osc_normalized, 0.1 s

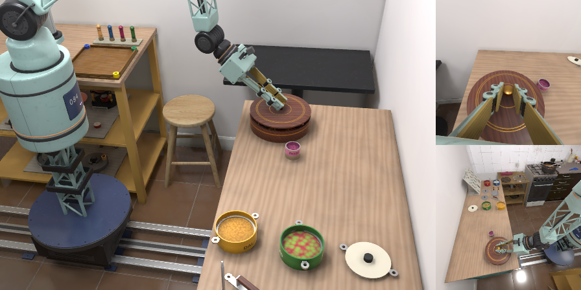R 934 43 109, 77 -18 -62, -22 -98 0, 28. Camera 1015 -1374 1050, -17 76 -63, 98 19 -4

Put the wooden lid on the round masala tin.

[-0.005, -0.002, -0.012, 0.000, 0.000, 0.000, 0.74]
